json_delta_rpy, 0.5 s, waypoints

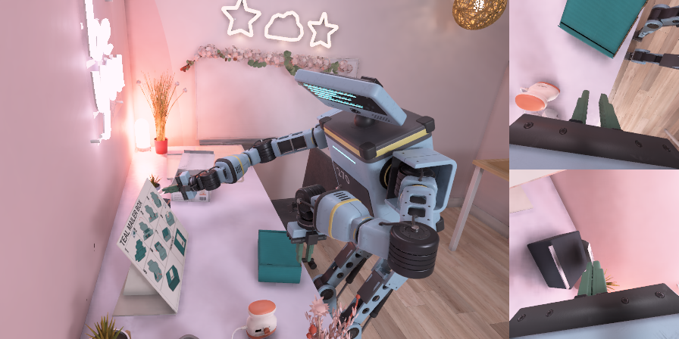R 775 -335 149, 88 -34 -34, 31 -12 94, 0. L 370 229 172, 0 0 -100, -100 -2 0, 20. Base. Camera 762 1015 839, -25 -88 -40, -97 25 5

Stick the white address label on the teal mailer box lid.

{"right": {"position": {"x": -62.3, "y": 24.7, "z": 191.0}, "rotation": {"roll": 0.0, "pitch": -0.2, "yaw": 6.7}}, "left": {"position": {"x": 0.0, "y": -0.1, "z": 0.9}, "rotation": {"roll": 0.0, "pitch": -0.1, "yaw": 0.0}}, "base": {"forward": 0.0, "left": -0.1, "turn_left": 0.0}}
